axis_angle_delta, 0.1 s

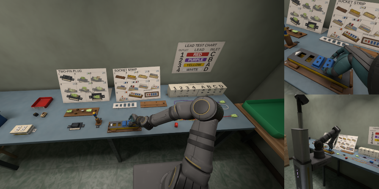R 455 217 53, 0 58 -81, 100 -1 0, 20, tips 14 17 104, 13 61 105, 5 37 53. Base. Camera 21 153 725, 73 -5 -68, -7 -100 0

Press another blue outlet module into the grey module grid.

position: -0.1 -0.1 -1.6; rotation: -0.51 0.78 -0.37 0.3; gripper: 0.5; thumb: 0.0 2.7 -0.9; index: 0.4 -2.6 -0.9; middle: 0.0 0.0 0.0
base: 0.0 0.0 0.0
